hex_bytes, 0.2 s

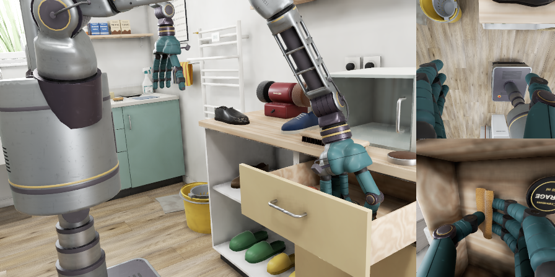R 402 483 942, 18 94 -30, -49 35 80, 14, tips 0 -17 231, 37 26 234, 0 26 235, -37 25 234. L -193 121 1795, 0 100 0, 51 0 -86, 202, tips 0 120 232, 37 -117 234, 0 -117 234, -37 -117 234. Camera 523, -2 22 97, 100 7 0

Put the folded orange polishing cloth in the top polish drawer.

7FB8517AC74A8017FECF98007B38038008138018008187FE800814800801802800800800801000800800800800800800800800800800800800
